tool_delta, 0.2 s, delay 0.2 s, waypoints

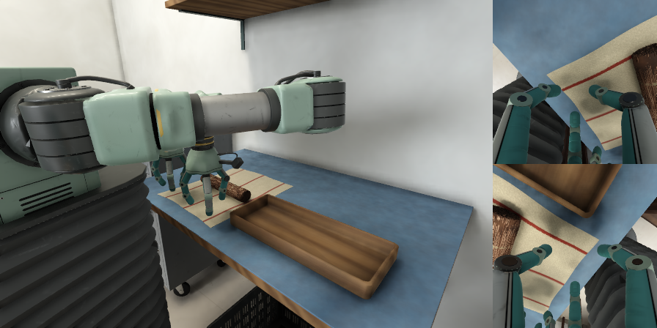R -111 321 616, 0 100 0, -72 0 -69, 79, tips 0 -48 147, 41 24 147, -41 24 147. L -239 321 750, 0 100 0, 72 0 69, 50, tips 0 33 147, 29 -16 146, -29 -16 146. Base. Camera 368, -1 33 94, 100 3 0

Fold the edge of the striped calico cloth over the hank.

R500500502500500500497t500505500i497498500m503498500 L499500502500500500499t500500500i499500501m501500501 B500500500
